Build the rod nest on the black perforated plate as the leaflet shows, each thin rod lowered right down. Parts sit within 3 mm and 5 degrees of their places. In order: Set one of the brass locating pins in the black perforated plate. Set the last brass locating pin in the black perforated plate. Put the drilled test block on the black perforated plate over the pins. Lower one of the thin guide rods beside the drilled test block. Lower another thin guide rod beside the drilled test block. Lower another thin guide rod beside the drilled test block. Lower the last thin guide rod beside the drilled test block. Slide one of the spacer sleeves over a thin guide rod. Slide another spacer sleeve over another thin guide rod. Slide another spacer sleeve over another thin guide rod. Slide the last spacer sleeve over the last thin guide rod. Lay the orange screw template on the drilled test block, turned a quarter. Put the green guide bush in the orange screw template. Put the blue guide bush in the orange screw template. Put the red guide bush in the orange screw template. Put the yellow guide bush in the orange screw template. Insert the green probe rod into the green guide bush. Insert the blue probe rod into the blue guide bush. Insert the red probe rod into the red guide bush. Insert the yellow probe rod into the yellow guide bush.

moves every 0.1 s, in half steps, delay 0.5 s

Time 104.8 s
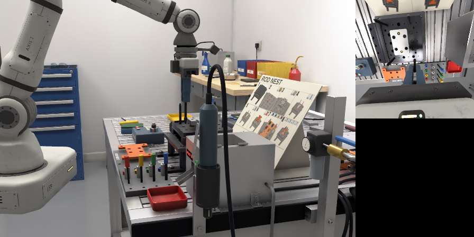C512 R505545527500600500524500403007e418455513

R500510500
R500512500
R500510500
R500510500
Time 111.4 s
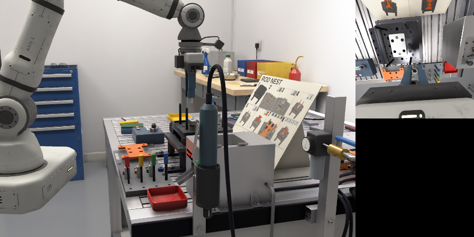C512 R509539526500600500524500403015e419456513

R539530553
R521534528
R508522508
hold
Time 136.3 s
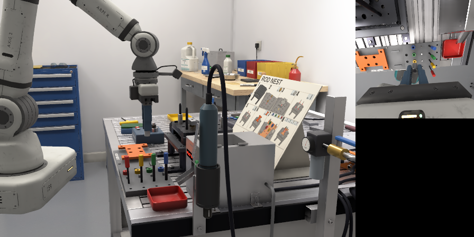C512 R478558503500600500524500403015e399449507

R567472558
R549496544
R531516526
R513516511
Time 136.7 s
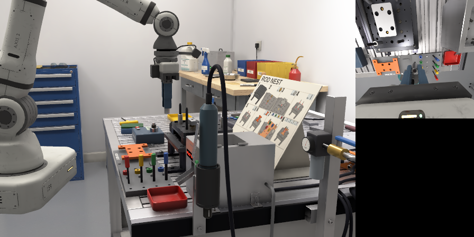C512 R492545516500600500524500403015e405451509

hold
hold
hold
R500504498
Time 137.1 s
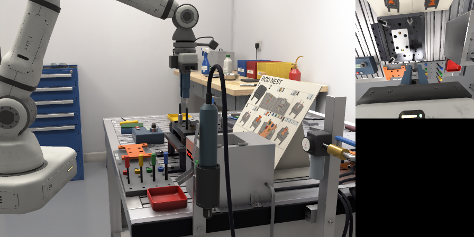C512 R504541526500600501524501403015e416454513

R500510498
R500512500
R500510500
R500510500
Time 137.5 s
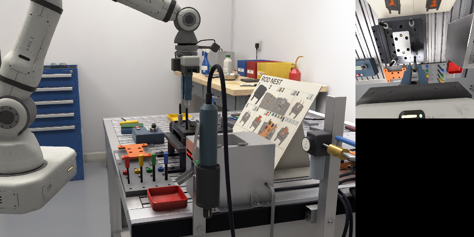C512 R505542527501600501524501403015e418455514

R498514500
R498528500
R500540500
R502544500
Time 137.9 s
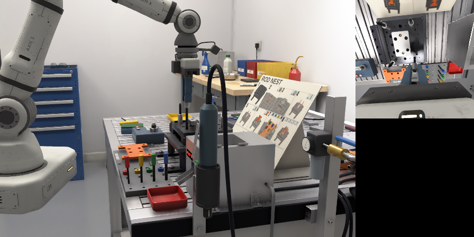C512 R505544527500600501524501403015e418455514

R500544500
R498544500
R500542500
R500530500
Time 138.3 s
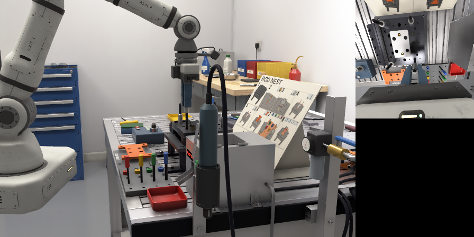C512 R505549527500600501524501403015e420456514

R500516500
hold
hold
R500502500500500500510
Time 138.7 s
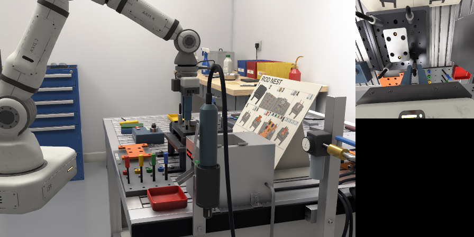C512 R505559527500600501524501403015e423457514

R500502500500500500506
hold
hold
hold
hold
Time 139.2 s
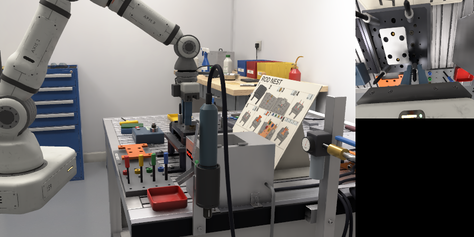C512 R505562527501600501524501403015e425458515

R498484500500496500500
R496458501500490500500
R493438504500480500500
R487436507500472500500
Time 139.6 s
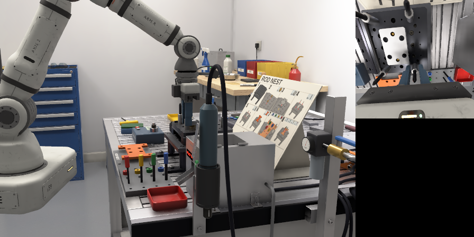C512 R505562527501600501524501403021e425458515

R480442511500466500540
R469452517500464500540
R460468522500464500540
R455486527500464500540
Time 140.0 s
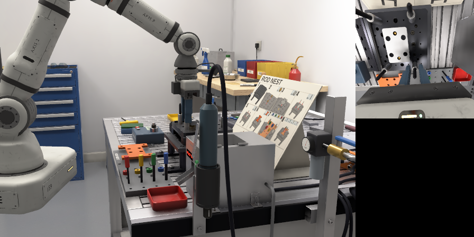C512 R505558527501600501527501404021e423457514

R453502527500464500535
R451516528500464500500
R453526527500464500500
R457530526500464500500
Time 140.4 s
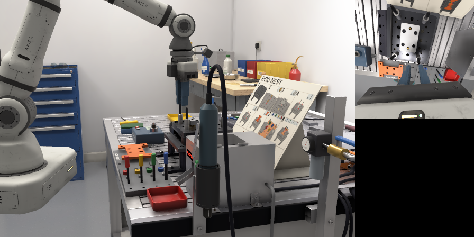C512 R502547529501600501546500411021e415454514

R460534524500464502500
R460536524500464502500
R462538521500464500500
R462540521500464500500
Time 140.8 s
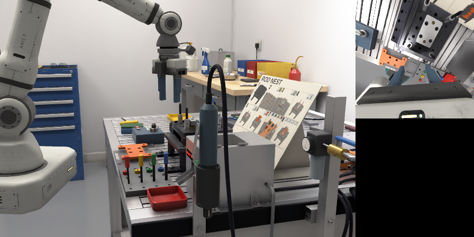C512 R491546535501600501571500429060e407451514

R464542521500466500500
R466544520500466500500
R466546520500464500500
R468548520500464500500
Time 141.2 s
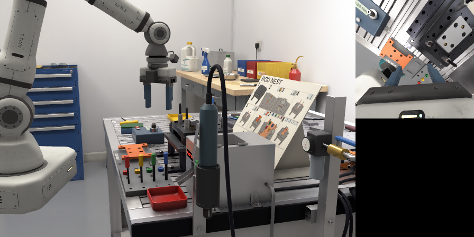C512 R482553541500600501587500451068e404451515

R469548517500464500500
R471548517500464500500
R471552517500464502500
R471560517500466502500
